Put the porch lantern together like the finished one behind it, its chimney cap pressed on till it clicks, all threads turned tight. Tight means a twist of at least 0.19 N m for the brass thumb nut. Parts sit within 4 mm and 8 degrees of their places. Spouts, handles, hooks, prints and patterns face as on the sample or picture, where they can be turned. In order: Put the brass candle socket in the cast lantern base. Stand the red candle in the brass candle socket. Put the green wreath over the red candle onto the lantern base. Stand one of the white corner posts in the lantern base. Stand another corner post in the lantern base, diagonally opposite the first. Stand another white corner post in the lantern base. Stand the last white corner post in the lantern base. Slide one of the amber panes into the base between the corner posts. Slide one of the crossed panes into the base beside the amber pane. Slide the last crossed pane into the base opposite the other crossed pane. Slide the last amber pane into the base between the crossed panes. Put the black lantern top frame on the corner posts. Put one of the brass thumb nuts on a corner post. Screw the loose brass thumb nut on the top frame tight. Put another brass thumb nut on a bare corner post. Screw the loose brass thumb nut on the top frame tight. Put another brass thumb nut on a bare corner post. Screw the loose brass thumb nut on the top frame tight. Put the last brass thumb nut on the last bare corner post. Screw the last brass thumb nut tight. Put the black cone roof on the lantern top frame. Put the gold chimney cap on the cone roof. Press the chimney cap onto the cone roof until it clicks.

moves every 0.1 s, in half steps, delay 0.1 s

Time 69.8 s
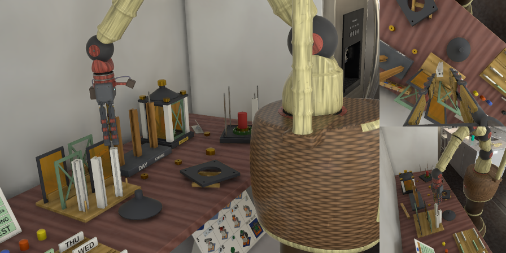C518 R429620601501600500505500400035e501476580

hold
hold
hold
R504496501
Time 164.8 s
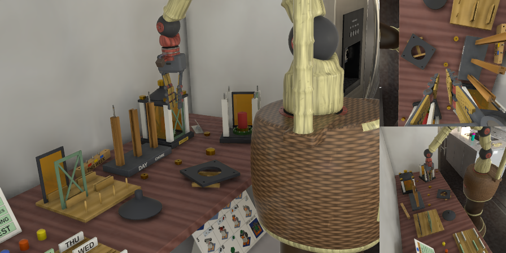C518 R476614660501600501409501541019e530470607

R414504431499504502500
R414504431499504502500
R415504429499506502500
R414504431499506504500
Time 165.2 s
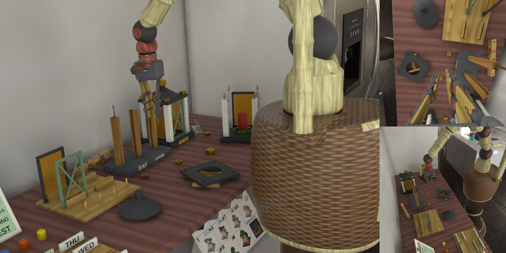C518 R457615645502600501411501545019e520472601

R416504432498506503500
R416504432499506502500
R417504430499506502500
R416504432499506502500
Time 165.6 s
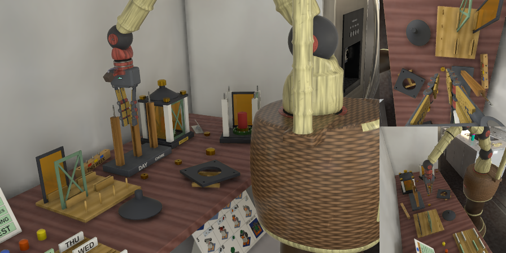C518 R438617629502600501413501549019e509476594

R416502432499506502500
R416504432
R417502430501504503500
R418504432501506503500
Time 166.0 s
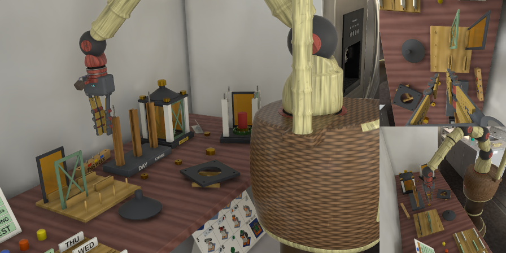C518 R419619614502600501415501552019e498483587

R417502433498506503500
R421504435498506503500
R427502440499506502500
R447502454
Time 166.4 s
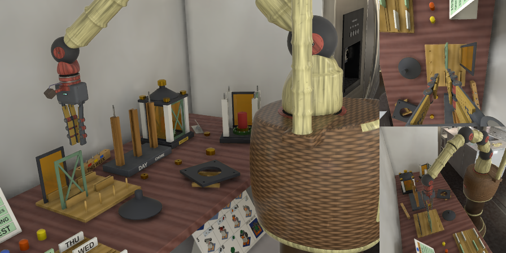C518 R401620599501600500417501556019e488491580

R464498471
R487496486
hold
hold
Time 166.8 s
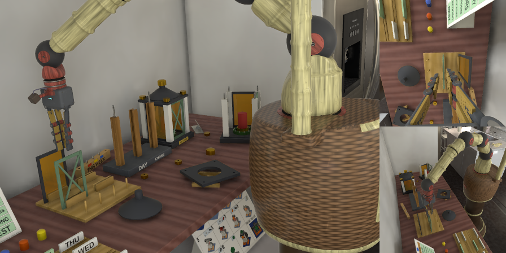C518 R394621593501600500418501557019e483497576

R503496502499502502500
hold
hold
hold
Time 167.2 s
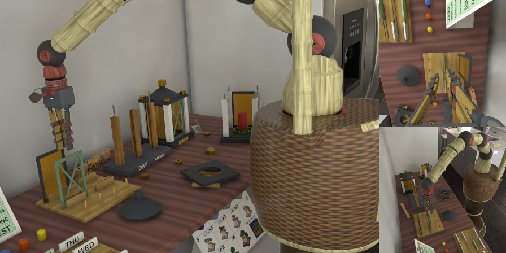C518 R394621594501600500418501557019e483497576

hold
hold
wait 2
R505496503
hold
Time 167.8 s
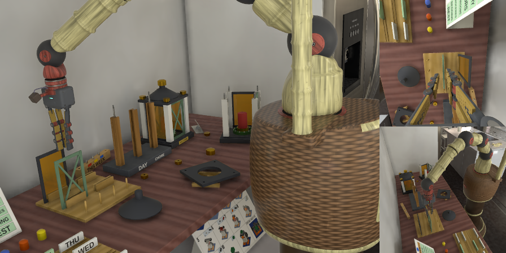C518 R394621594501600500418501557019e484497576

R506496502
hold
hold
R503512502
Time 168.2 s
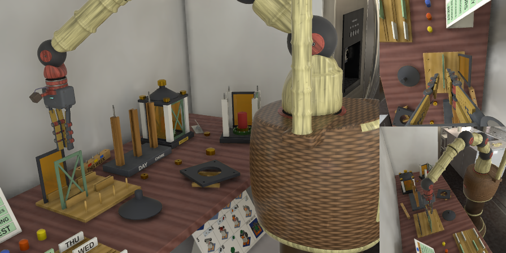C518 R394621594501600500418501557019e484497577

R503532507500502500500
R504554505
R501566503
R503572499
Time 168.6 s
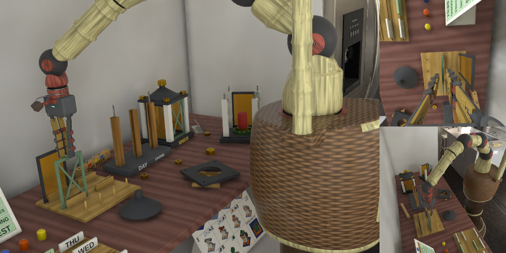C518 R394630595501600500419501558019e482501577

R503568499
R506552499
R507538500
R504516501
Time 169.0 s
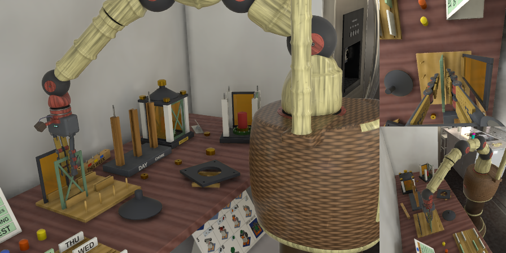C518 R394644595501600500419501558019e478511578

hold
hold
R503496499
hold
hold
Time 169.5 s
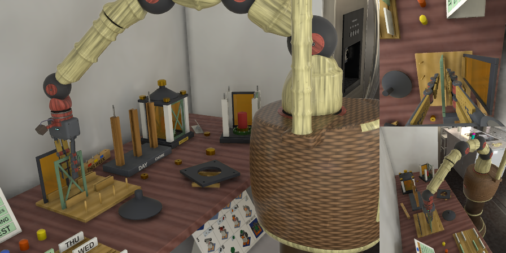C518 R394646595501600500419501558019e477512578

hold
R503496499
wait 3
R503496499502500501481
hold
hold
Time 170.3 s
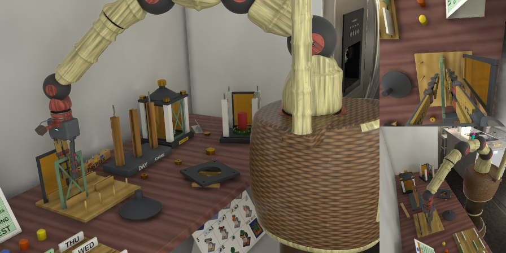C518 R394646595500600500419500558019e477512578

hold
hold
hold
hold
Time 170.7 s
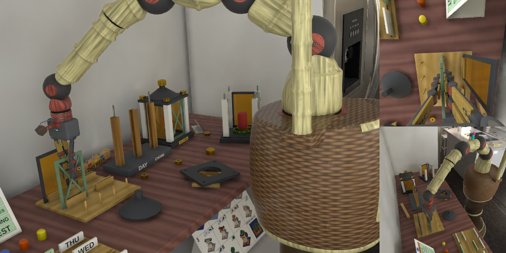C518 R394646595500600501419500558005e477512578

hold
hold
hold
R504484501
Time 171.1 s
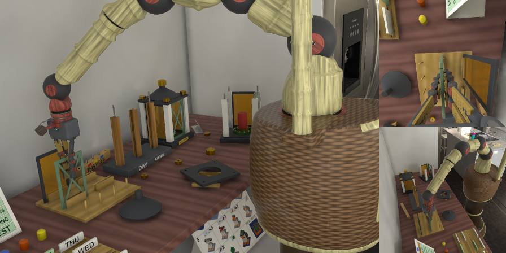C518 R394646595500600501419500558005e477512578

R504468501
R503444499
R504424501
R504408501
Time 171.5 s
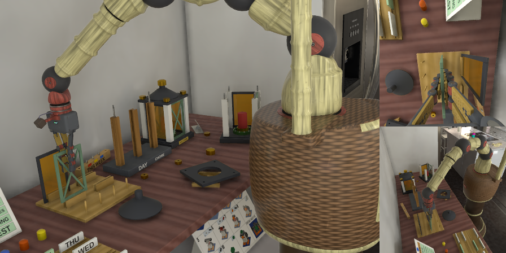C518 R394638595500600501419500558005e479508578

R504406501
R503408499
R503408499
R505404503
